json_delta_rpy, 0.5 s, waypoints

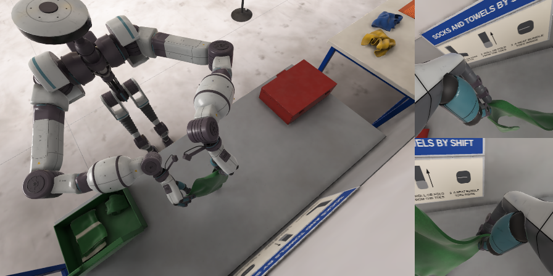R 822 6 1027, 30 42 -86, 87 -48 6, 0, tips 19 48 154, 31 63 155, 5 63 154. L 844 174 1175, -11 -7 -99, -93 -35 13, 0, tips 21 -39 152, 30 -60 154, 5 -56 153. Base. Camera 1030 34 1988, -38 20 -90, 59 80 -7

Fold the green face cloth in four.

{"right": {"position": {"x": 14.6, "y": -16.3, "z": 20.7}, "rotation": {"roll": -5.9, "pitch": 1.9, "yaw": 7.9}, "thumb": {"thumb_x": 6.6, "thumb_y": 35.8, "thumb_z": -15.3}, "index": {"index_x": -2.3, "index_y": -22.1, "index_z": -10.2}, "middle": {"middle_x": 1.2, "middle_y": -10.8, "middle_z": -5.4}}, "left": {"position": {"x": 9.2, "y": 8.7, "z": -14.2}, "rotation": {"roll": 0.7, "pitch": -3.9, "yaw": -6.4}, "thumb": {"thumb_x": 3.7, "thumb_y": -29.4, "thumb_z": -10.7}, "index": {"index_x": -1.4, "index_y": 19.4, "index_z": -9.7}, "middle": {"middle_x": 1.7, "middle_y": 6.2, "middle_z": -3.4}}, "base": {"forward": 0.0, "left": 0.1, "turn_left": 0.0}}
